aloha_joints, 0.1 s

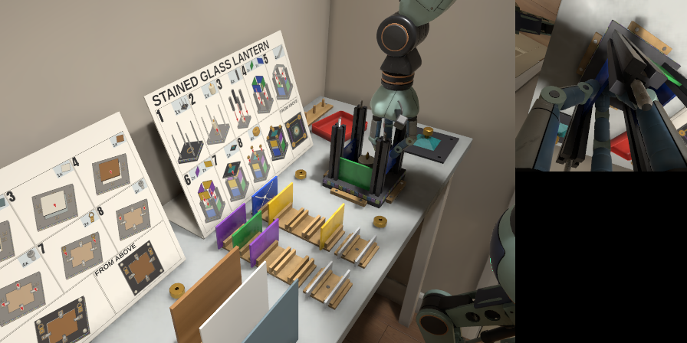R joints 8 4 136 3 33 0, 286 -42 883, -4 1 -100, 98 -18 -4, 1, tips 0 -10 146, 6 5 146, -6 5 145. Torso joints 216. Base. Camera 158 774 1396, 39 -71 -58, -89 -46 -3
[0.138, 0.073, 2.366, 0.045, 0.573, 0.003, 0.00, 0.000, -0.010, 0.146, 0.006, 0.005, 0.146, -0.006, 0.005, 0.145, 0.216, 0.000, 0.000, 0.000]

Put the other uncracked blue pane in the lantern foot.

[0.136, 0.125, 2.385, 0.051, 0.497, -0.003, 0.00, 0.000, 0.005, 0.138, -0.007, -0.005, 0.138, 0.009, -0.004, 0.135, 0.216, 0.000, 0.000, 0.000]
